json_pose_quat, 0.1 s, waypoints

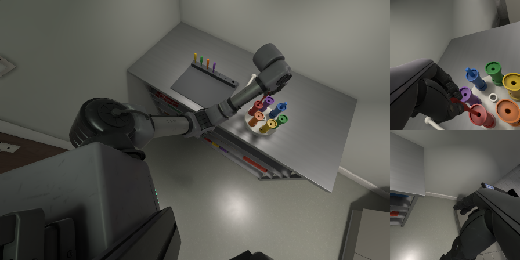R 486 -386 1225, 0 0 -100, 100 0 0, 96, tips 15 -12 123, 26 105 124, 5 106 125, -16 106 122, -40 102 103. L 643 289 1094, 1 1 -100, -99 13 -1, 7, tips 15 -36 124, 21 -56 124, 5 -60 126, -12 -43 56, -28 -40 51. Base. Head 69 69. Camera 180 52 1613, 13 34 -93, 93 -36 0
{"right": {"position": [0.486, -0.386, 1.225], "rotation": [0.000, 0.707, 0.707, 0.000], "gripper": 0.096, "thumb": [0.015, -0.012, 0.123], "index": [0.026, 0.105, 0.124], "middle": [0.005, 0.106, 0.125], "ring": [-0.016, 0.106, 0.122], "little": [-0.040, 0.102, 0.103]}, "left": {"position": [0.643, 0.289, 1.094], "rotation": [0.006, -0.659, 0.752, 0.000], "gripper": 0.007, "thumb": [0.015, -0.036, 0.124], "index": [0.021, -0.056, 0.124], "middle": [0.005, -0.060, 0.126], "ring": [-0.012, -0.043, 0.056], "little": [-0.028, -0.040, 0.051]}, "base": [0.000, 0.000, 0.000], "head": [1.199, 1.199]}

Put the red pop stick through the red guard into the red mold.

{"right": {"position": [0.486, -0.386, 1.224]}, "left": {"position": [0.642, 0.287, 1.082], "rotation": [0.018, -0.659, 0.752, 0.001], "gripper": 0.000, "thumb": [0.014, -0.048, 0.120], "index": [0.021, -0.054, 0.124], "middle": [0.005, -0.049, 0.121], "little": [-0.027, -0.040, 0.051]}, "base": [0.000, -0.001, 0.001], "head": [1.189, 1.198]}
